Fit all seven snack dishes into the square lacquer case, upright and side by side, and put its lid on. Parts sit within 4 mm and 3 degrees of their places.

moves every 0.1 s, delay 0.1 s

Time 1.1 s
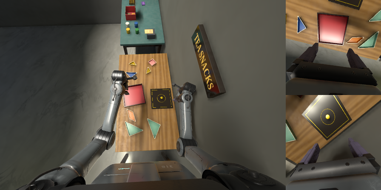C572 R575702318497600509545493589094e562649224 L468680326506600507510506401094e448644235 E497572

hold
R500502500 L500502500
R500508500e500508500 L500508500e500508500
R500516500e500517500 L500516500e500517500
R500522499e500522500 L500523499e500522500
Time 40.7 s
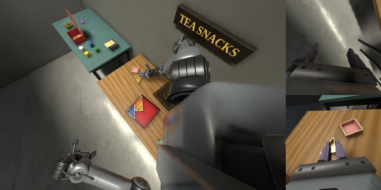C569 R495721389422558523536512592019e565607364 L413684216494600507600506494094e500649182 E417569

hold
hold
R495509500
R490517501
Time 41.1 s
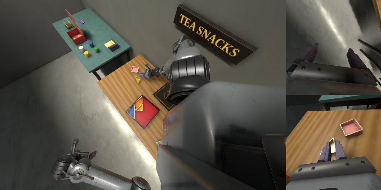C569 R495721390422558524537511592019e565608364 L413685216494600507600506494094e500649182 E417569

R488522501500499501500
R489522502
R492518501
R495511501
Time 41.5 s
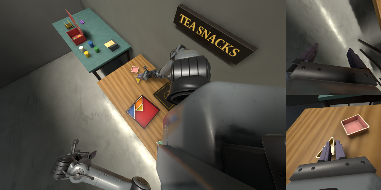C569 R490730390421557523535512593019e562618358 L413684216494600507600506494094e500649182 E417569

R498505501
hold
hold
R500500500500500499482
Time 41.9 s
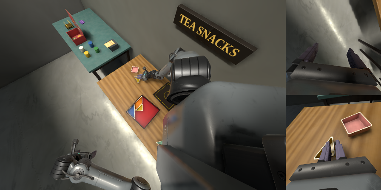C569 R489732391421558523536512593019e561621356 L413684216494600507600506494094e500649182 E417569

hold
R500500500
hold
hold
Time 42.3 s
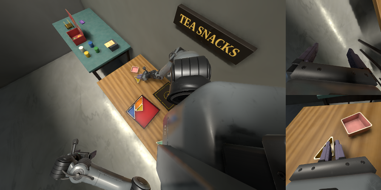C569 R489732391422558523536511593009e561621357 L413685216494600507600506494094e500649182 E417569

hold
hold
hold
R500493500
R500484499
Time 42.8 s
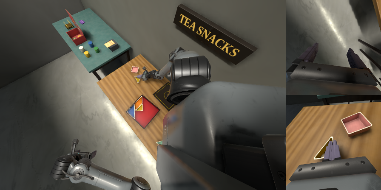C569 R489732390422558523536511593002e561621357 L413684216494600507600506494094e500649182 E417569

R501475496
R501471490500499501500
R501474477500497501500
R501480464500496500500
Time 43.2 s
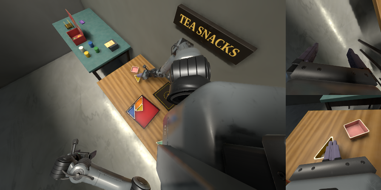C569 R489721387422558522535511593002e563611363 L413685216494600507600506494094e500649182 E417569

R502489454500495500500
R503497448500495500500
R503500445500495501500
R503500445500494501500
